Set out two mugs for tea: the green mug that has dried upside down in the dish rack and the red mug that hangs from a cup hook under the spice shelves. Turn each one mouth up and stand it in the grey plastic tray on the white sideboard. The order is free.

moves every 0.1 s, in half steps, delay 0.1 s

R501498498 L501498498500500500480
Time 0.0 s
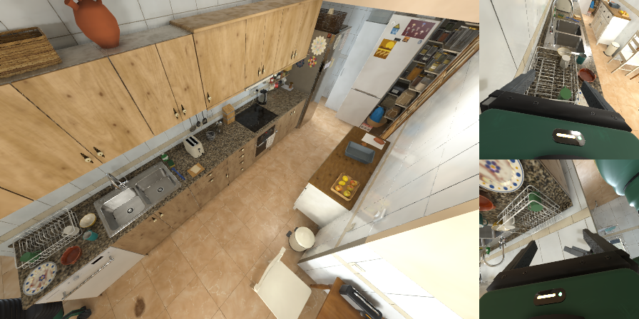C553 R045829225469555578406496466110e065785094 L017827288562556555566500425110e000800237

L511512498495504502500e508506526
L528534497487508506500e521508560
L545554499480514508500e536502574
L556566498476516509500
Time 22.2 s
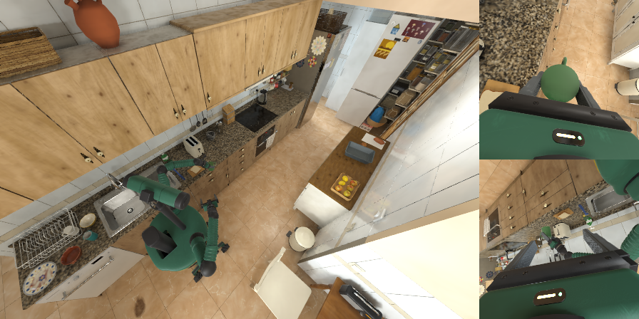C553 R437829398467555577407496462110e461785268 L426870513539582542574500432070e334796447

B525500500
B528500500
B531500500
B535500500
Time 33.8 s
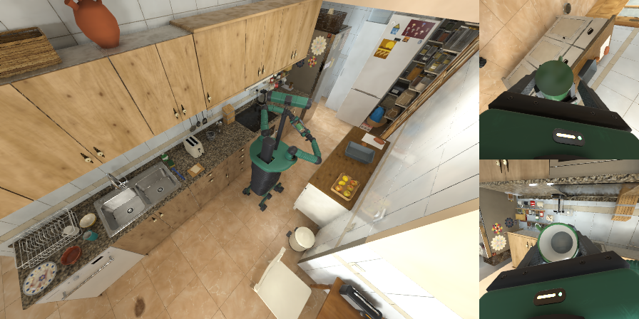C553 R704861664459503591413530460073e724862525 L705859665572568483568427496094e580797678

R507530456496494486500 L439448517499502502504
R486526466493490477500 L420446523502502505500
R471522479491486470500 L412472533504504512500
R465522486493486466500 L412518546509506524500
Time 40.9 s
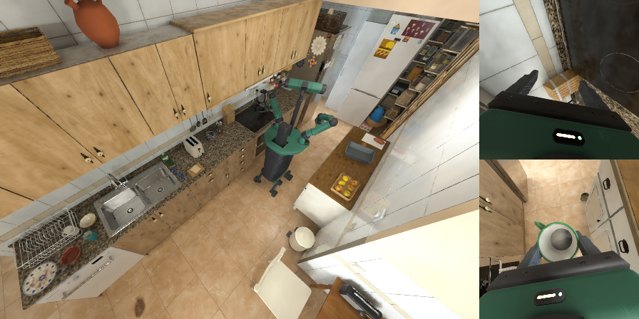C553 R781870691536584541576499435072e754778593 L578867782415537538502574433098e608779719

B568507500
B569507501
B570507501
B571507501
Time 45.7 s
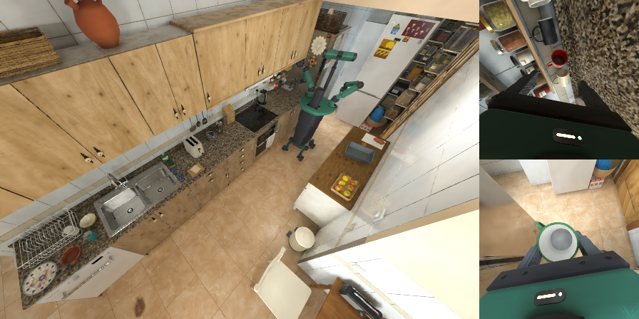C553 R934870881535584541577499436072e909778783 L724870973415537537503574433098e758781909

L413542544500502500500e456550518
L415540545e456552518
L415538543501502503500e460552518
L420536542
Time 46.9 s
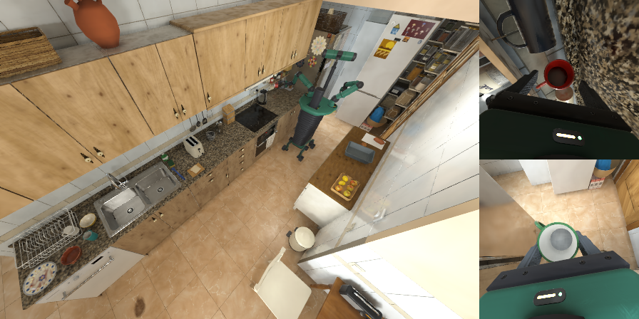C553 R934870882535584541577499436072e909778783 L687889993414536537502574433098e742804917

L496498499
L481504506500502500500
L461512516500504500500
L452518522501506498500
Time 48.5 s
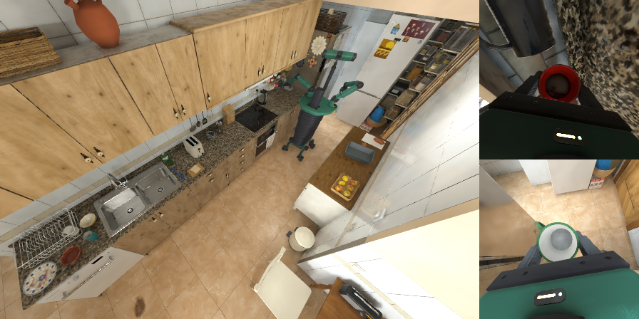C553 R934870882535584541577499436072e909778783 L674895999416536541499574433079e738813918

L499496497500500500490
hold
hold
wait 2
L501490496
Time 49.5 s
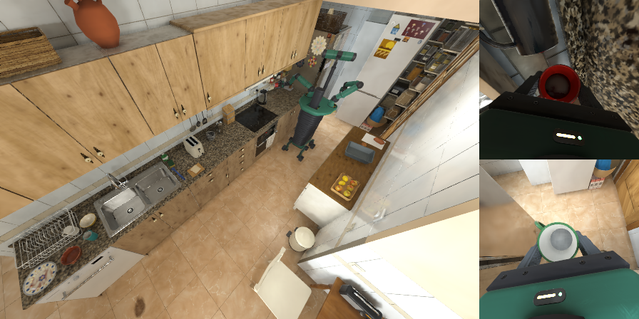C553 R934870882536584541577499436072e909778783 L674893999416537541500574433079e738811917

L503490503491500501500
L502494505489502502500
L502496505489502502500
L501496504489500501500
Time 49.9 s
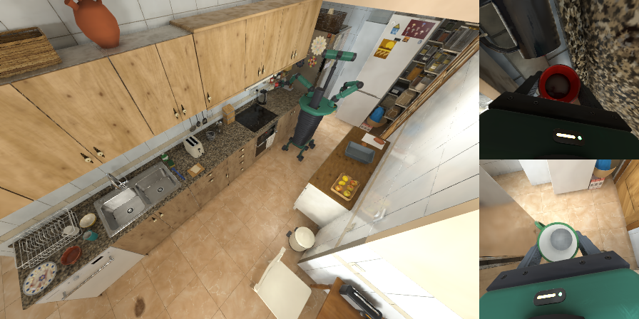C553 R934870882535584541577499436072e909778783 L674892999416539538499569428079e739811918

L501494504489500501500
L501494504489500502500
L501494503491502501500
L502494501496502501500
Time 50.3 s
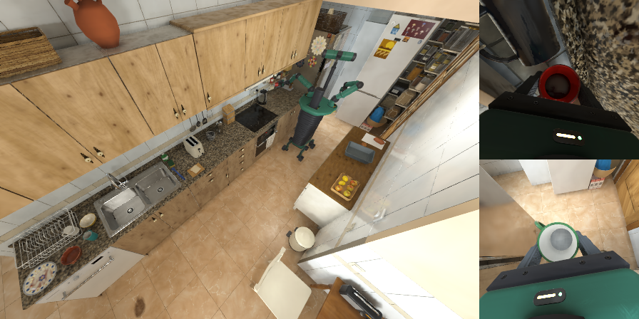C553 R934870882535584541577499436072e909778783 L674892999416542535499563422079e741811920

hold
hold
L499494496
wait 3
L499492496
hold
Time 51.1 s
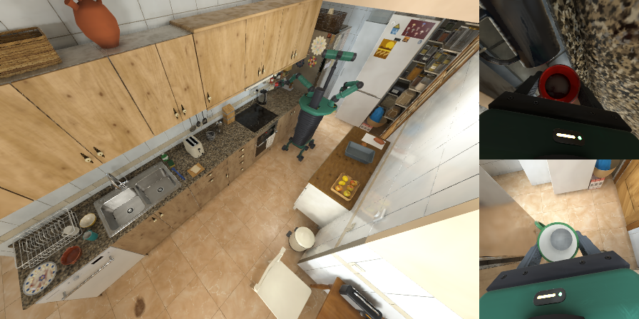C553 R934870882535584541577499436072e909778783 L674892999416542535498561421079e741811920

hold
hold
L504514495
L507532492
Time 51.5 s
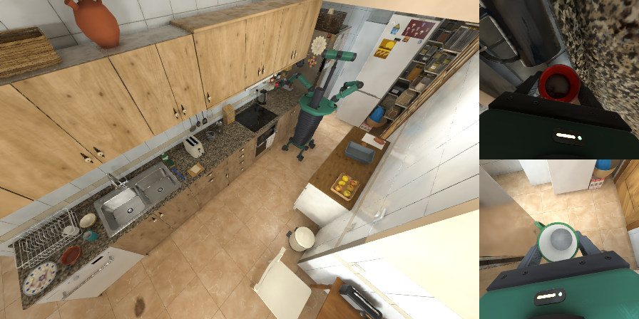C553 R934870882535584541577499436072e909778783 L674892999416542535498562421079e741811920

L514534484
L522524472
L539508454
L555496439500498500500e502468488
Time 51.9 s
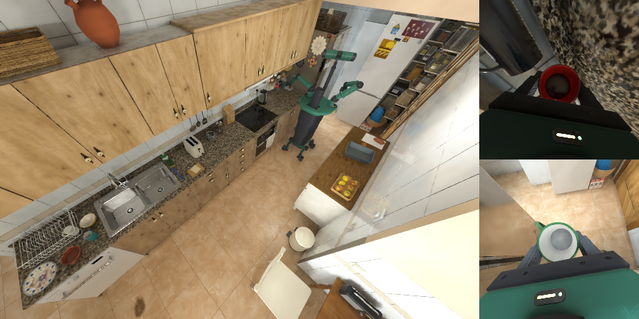C553 R934870882536584541577499436072e909778783 L677899999416542535498562421079e741814921

L564490431502494494500e501460484
L564490431502490488500
L558488437505484480500
L553488444505480472500
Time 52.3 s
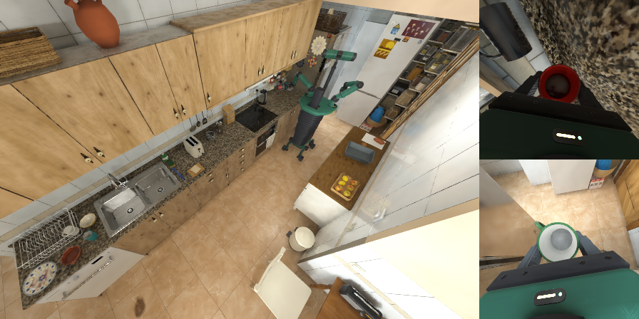C553 R934870881535584541577499436072e909778783 L692899985418547532505563422079e742805918

L550488447507478468500
L549486449507478468500
L550484452508478471500e500462464
L552484454508478471500
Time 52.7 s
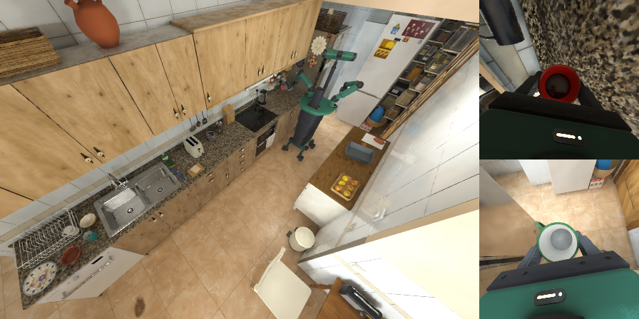C553 R934870882536584541577499436072e909778783 L703897975425562523531563429079e743794911

L555484458509480469500
L561482464509480469500
L566480468509480469500
L570478474511480468500
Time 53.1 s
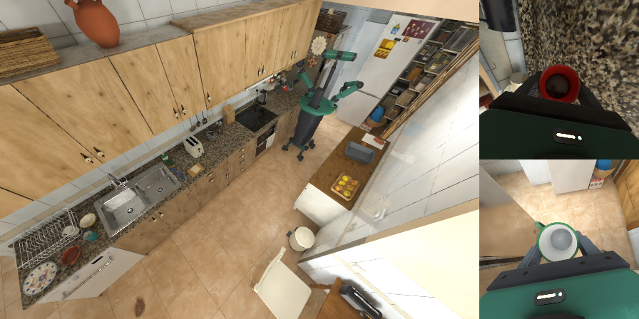C553 R934870882536584541577499436072e909778783 L716894967438576518554558439079e744786903

L575476479513482469500e507468462
L580474483513482469500
L584472489515482469500
L589470495515482469500
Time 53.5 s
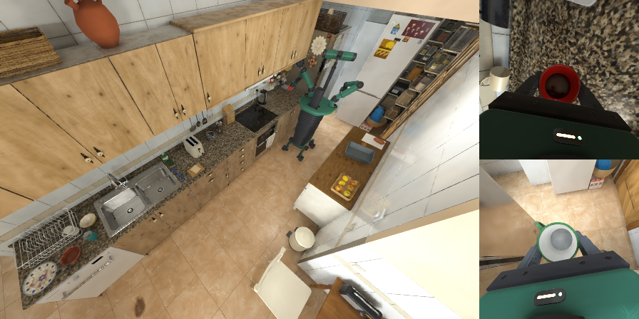C553 R934870882535584541577499436072e909778783 L732890963454587518574549454079e747779895

L594468498515484469500
L596468504517484470500
L597466506517484470500
L597466506517484470500e515484475
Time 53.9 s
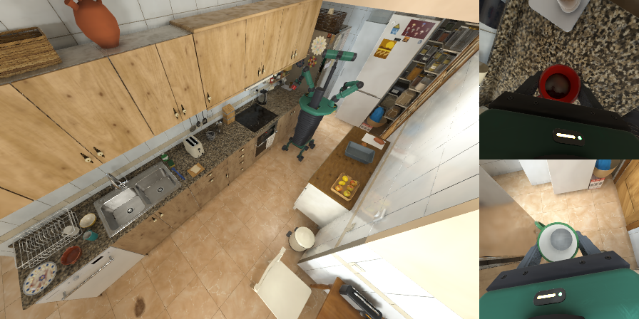C553 R934870882535584541577499436072e909778783 L752884964471592524588536469079e752773889

L597464506517484470500
L599464507517484470500
L599464509519484470500
L595464507519484470500
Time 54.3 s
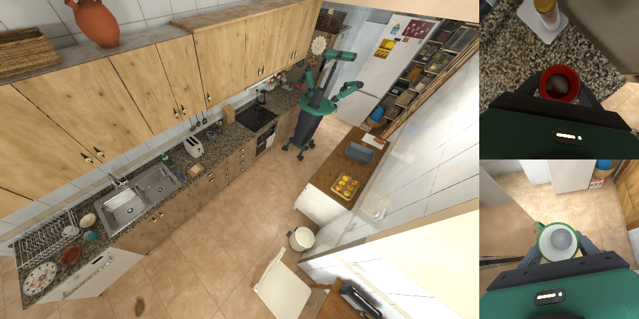C553 R934870882536584541577499436072e909778783 L773877966487593534597519484079e757769884

L582468507515488474500
L568472505512490479500
L549478504510492484500
L533484503506494489500
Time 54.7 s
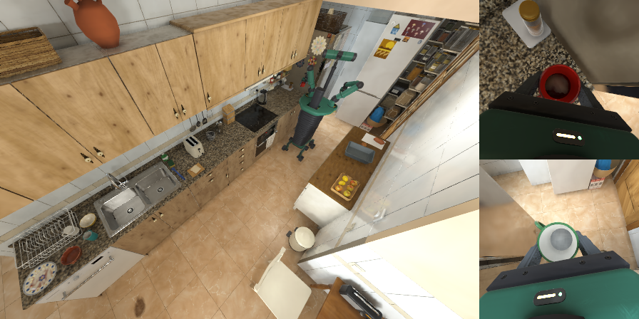C553 R934870881535584541577499436072e909778783 L789872968499590543600504495079e763765881

L517488500503498492500
L505492498
hold
hold
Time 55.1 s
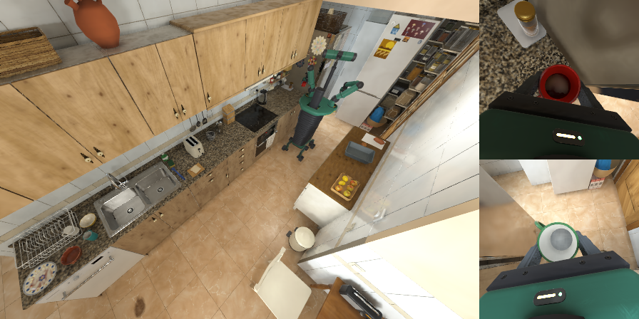C553 R934870882535584541577499436072e909778783 L792871968502590544600500497079e764765880

hold
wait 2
L498496499
hold
hold
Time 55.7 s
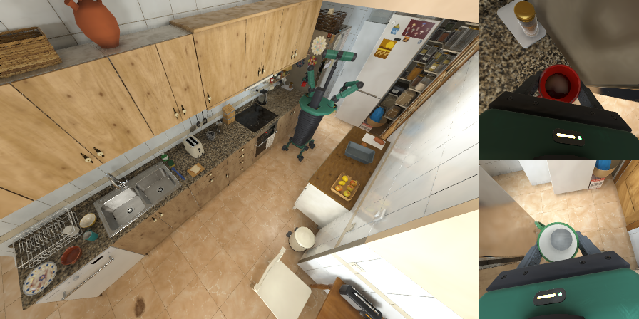C553 R934870881535584541577499436072e909778783 L792871969502590544600500496079e764765880

hold
B499499498
B496496490
B492492480
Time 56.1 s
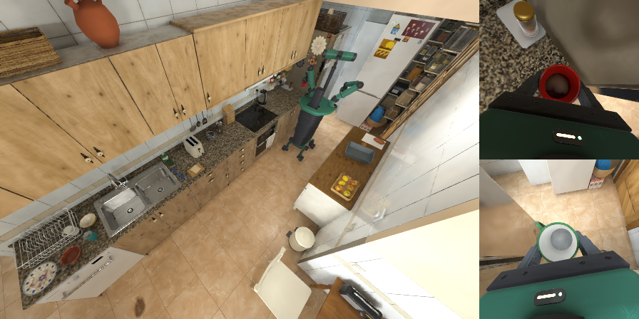C553 R934870881536584541577499436072e909778782 L793871969502590544600500496079e764765880

B487488470
B482484461
B478480452
B475477443
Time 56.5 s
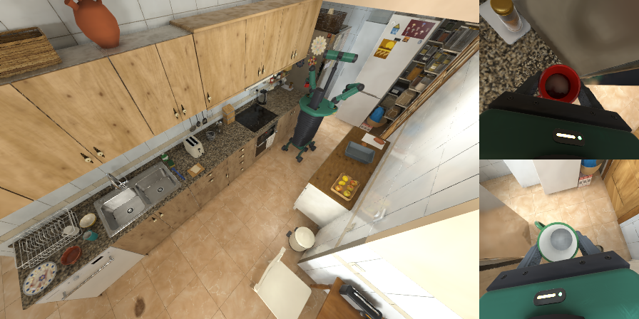C553 R939870859540584537570498428072e905778766 L808872962507590544599500485079e770765876

B472475437
B469473432
B467472427
B466471424
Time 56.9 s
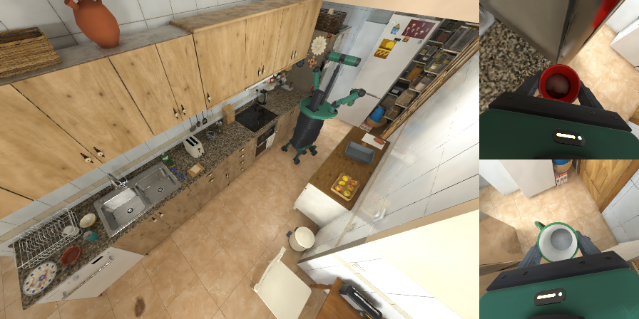C553 R944870821545584530556499417072e891778733 L833871945514590542595500468079e780765867

B465471423
B465471424
B466471425
L496496501501500498500 B468472428
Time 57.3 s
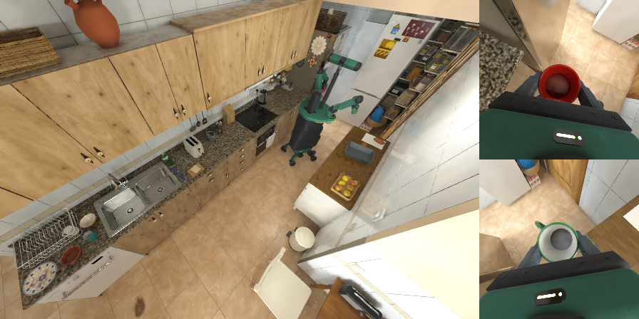C553 R936870763552584517532499405072e867778697 L862871912525590537583500444079e790765854

B470473433
B472476438
B475479445
B480482454
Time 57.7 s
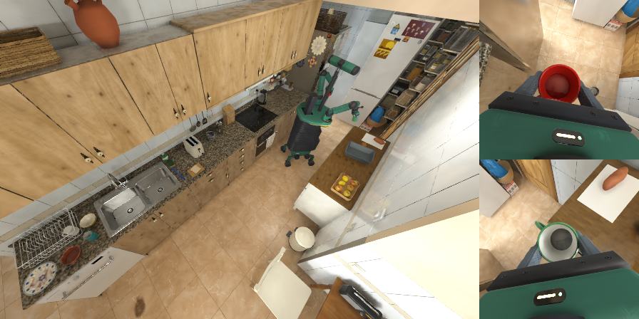C553 R921870721554584506512499401072e838778670 L878871882532589532570500429079e796765839

B484485463
B488488472
L501500504 B492492482
B497497492
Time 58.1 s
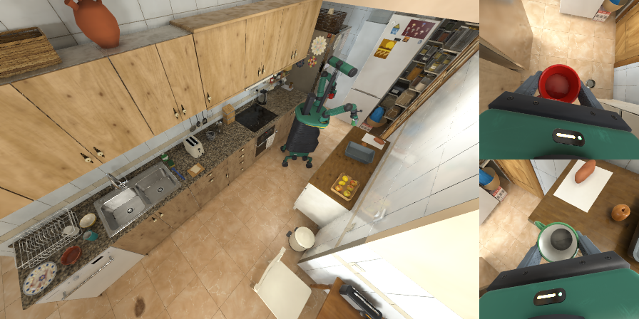C553 R909870701554584500501499400072e820778658 L884871866535589528562500422079e799765831

B501497493
B503491485
B505484473
B506478462
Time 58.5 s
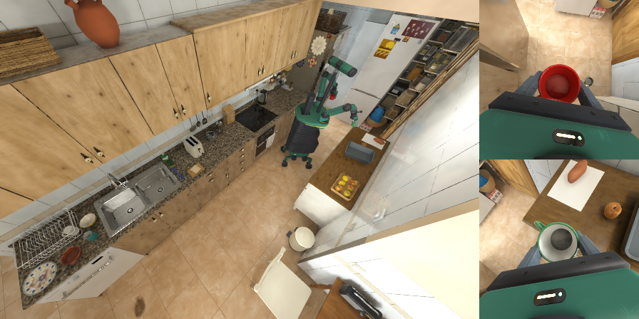C553 R908869696554584497497498400072e815778654 L889872861537590525559499419079e801765828

B507472452
B509467443
B510464435
B510461430
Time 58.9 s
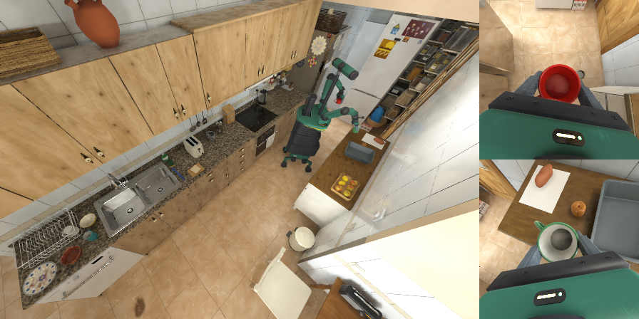C553 R899870661553584489481499402072e802778637 L907871827540589520545500411079e814764811

B510459427
B511458425
B511458426
B510460429
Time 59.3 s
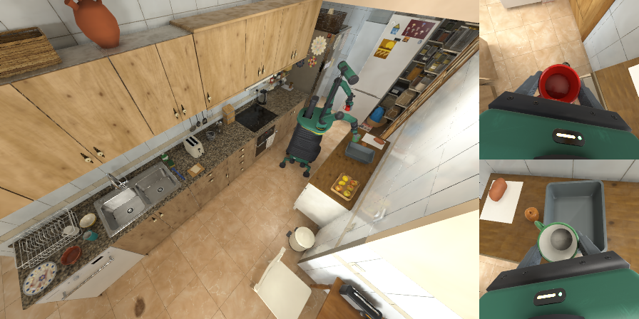C553 R877870618549584477459499409072e778778618 L923871778544589510524500403079e828765784

B509463434
B508466440
B508471448
B507477458
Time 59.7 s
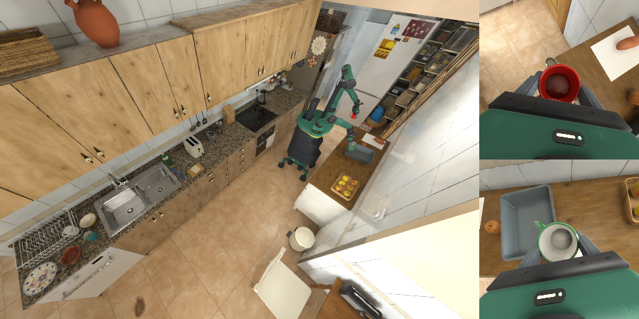C553 R850870585544584468442499418072e753778604 L927871732545589502504500400079e836765757

B505483469
B503489481
B501495492
hold
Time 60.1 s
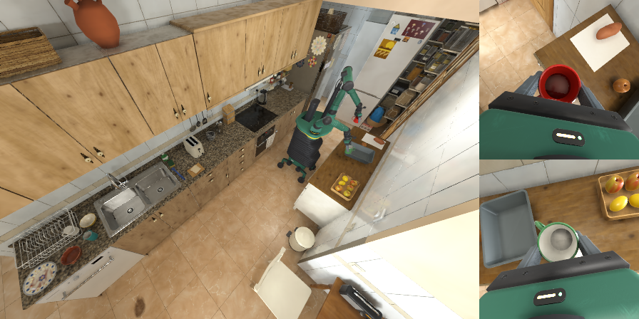C553 R837870573541584465435499424072e740778600 L926871713545589498496500400079e838765744

hold
hold
hold
hold
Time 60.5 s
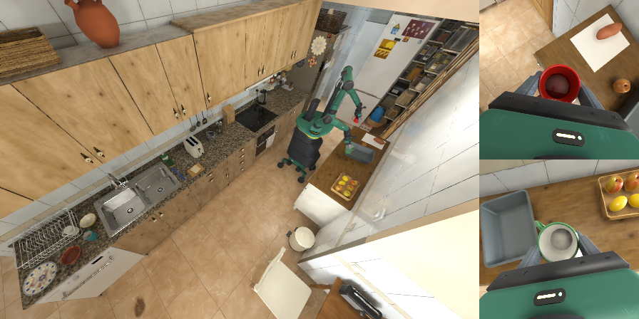C553 R838870574541584464435499424072e740778600 L927871715545589497495499400079e838765744

hold
hold
hold
hold
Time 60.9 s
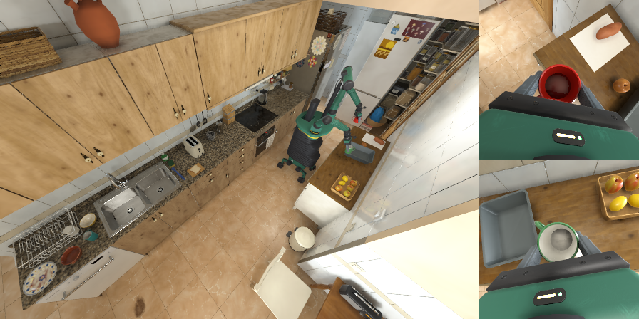C553 R838870574541584464435499424072e739778600 L927871714545589498495500400079e838765743

R508500507500496500500 L500498468500510500500
R517504512501494503500 L502502433500522500500
R526506515502492505500 L504506408500530500500
R532508517502488505500 L506508398498532499500
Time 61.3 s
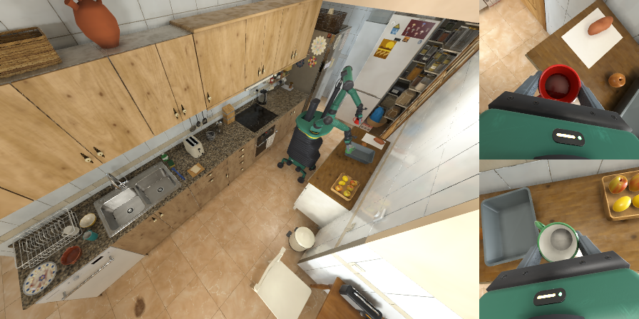C553 R840871575541585466438498422072e742779599 L927872705544589493485500401079e841765743

R535508521501486503500 L503508393498534499500
R537508521503488503500 L499506394498536499500
R536508523502486505500e538522477 L496506395500536500500
R538508524502486505500e538524477 L496506395499536497500
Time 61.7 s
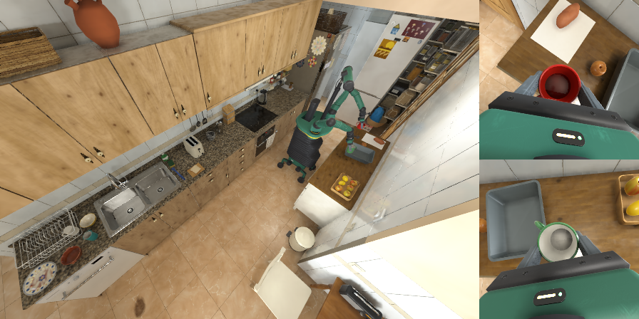C553 R849874580540587472446498416072e749782595 L929875682541589482460500408079e854770742

R538508524502486505500e539522480 L494508394498536499500
R538508524502486505500e540522482 L490506393498536499500
R536508525502486505500e539522484 L489506397498536499500
R536508525503486503500e539524486 L486506400498536499500
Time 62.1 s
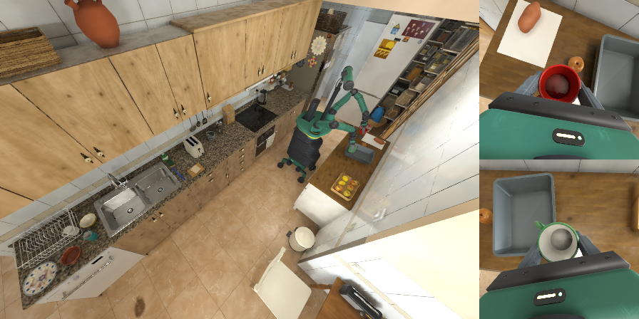C553 R858877585539589478455497411072e758786590 L928878658534589471437500423079e868777738

R536508525503484503500e539524486 L485506402498536499500
R536508525502484505500e542526489 L483506401499536497500
R536508523502486505500e543526492 L483506403499536497500
R535508523502486505500e541528491 L480506406498536499500
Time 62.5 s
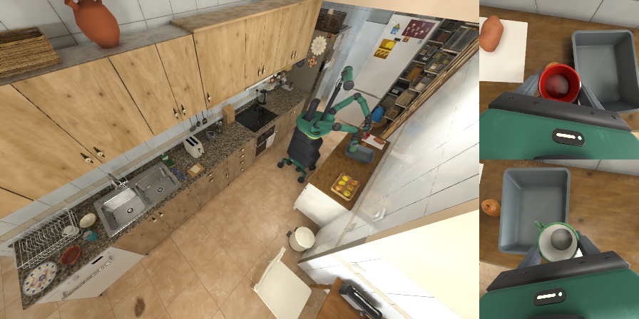C553 R866880590537592484466497406072e766792588 L926881637526589463418500442079e880787730

R532506524502484505500 L478504410498536499500
R532506524502486505500 L478506412498536499500
R530506523503488503500 L477506414498536499500
R529504521503488503500 L476506416498534499500
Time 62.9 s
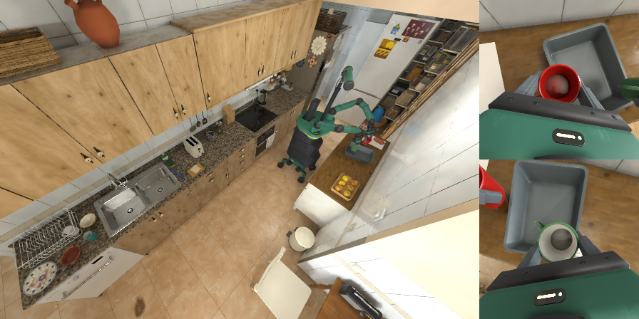C553 R874882595534593490476498403072e776797587 L922883617514589458406499467079e889799719

R524504517501488503500 L476504418498534499500
R520504515501490503500 L477504420499536497500
R516502514501490503500 L477504424499536497500
R513500513501492503500 L475504430498532499500
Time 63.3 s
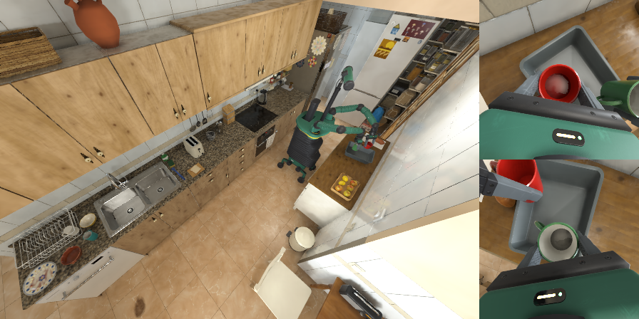C553 R880884598532595494485499401072e782801587 L918886599503589455400500493079e894811706

R511498512502494501500 L479504440498528499500
R509498510502494501500 L481502451498524499500
R506498508 L485500465498518499500
R502498505500498500500 L488498479499510497500
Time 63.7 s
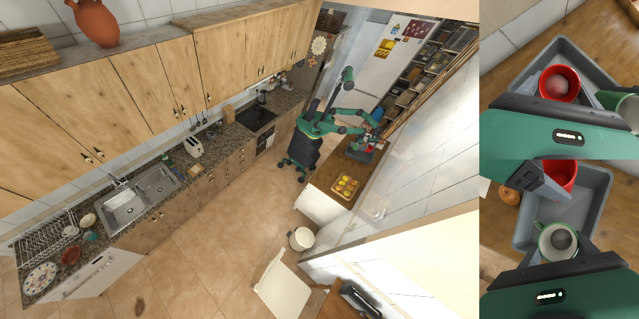C553 R883885600531595497490500401072e786803588 L915888586493589455401499514079e892820692

R501496504 L493496491499504497500
L496494499500502500500
hold
hold
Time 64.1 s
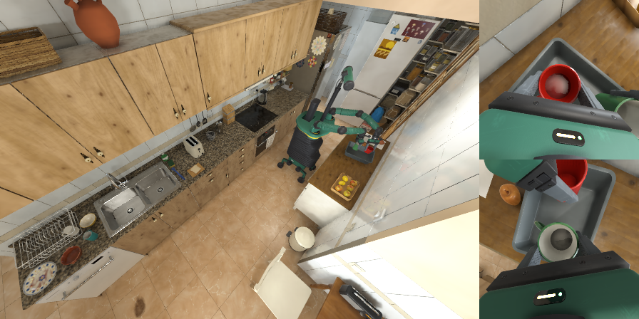C553 R884885601531595497490500400072e787804588 L914888584492589455402499517079e891822688

hold
hold
L496494505
L494494504
hold
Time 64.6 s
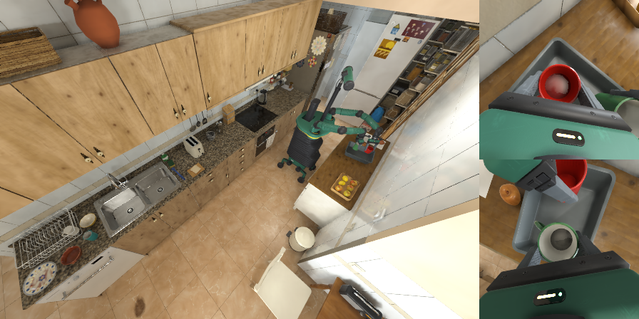C553 R884885601531595497490500400072e787804588 L914888584492589455402499517079e891822688

hold
hold
R496524501e507522492 L495524502
R496554501500498500500e510534489 L495554502
R495572502500498500500e514538490 L496572499
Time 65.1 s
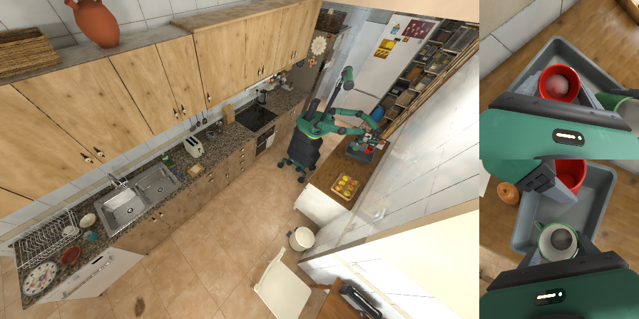C553 R884889601530595497490500400072e788805588 L914892584492589455402499517079e892823688

R494572500e513536492 L496574499499500497500
R494562500e513532494 L496564501
R493548502e510528495 L494548504
R494532504 L494532504
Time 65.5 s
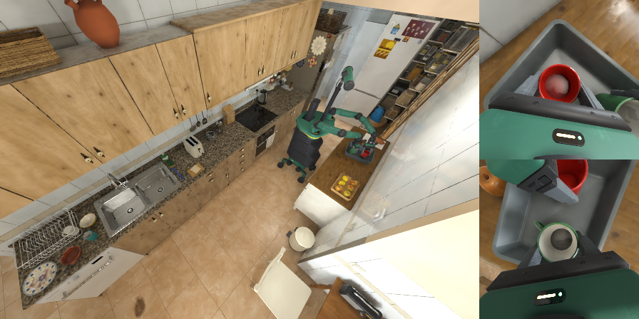C553 R883905600530595497491500400072e790813586 L914908584492589455402500517079e892831687

R495522502 L495522502
R497516501 L497516501500498500500
R497514501 L497514503
R497506501 L497506503
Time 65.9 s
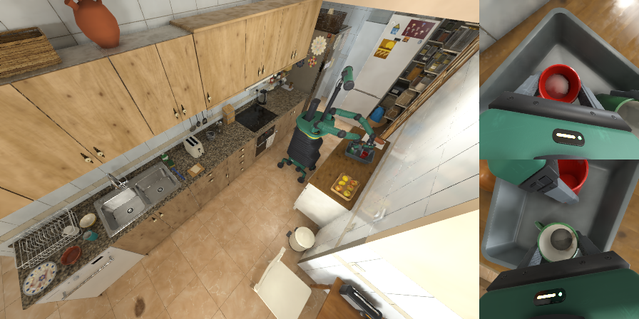C553 R883911601530595497491500400072e791816586 L913914584493589455401500517079e892835687

hold
hold
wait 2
L498494499
hold
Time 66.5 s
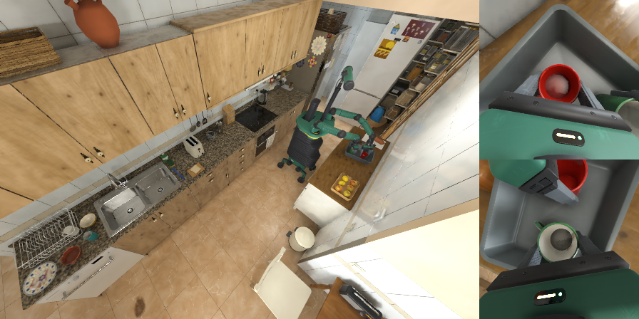C553 R883911601531595498491500400072e791816586 L913915584493589455401500517079e892836687

hold
L497496501
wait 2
R496498501497500501520 L497496501500500500520
hold
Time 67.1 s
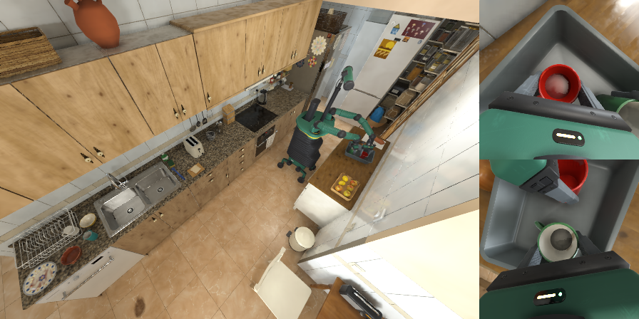C553 R883911601531595498491500400072e791816586 L913915583493589455401500517079e892836686

hold
hold
R497484501 L496482505
R493458502 L497458508
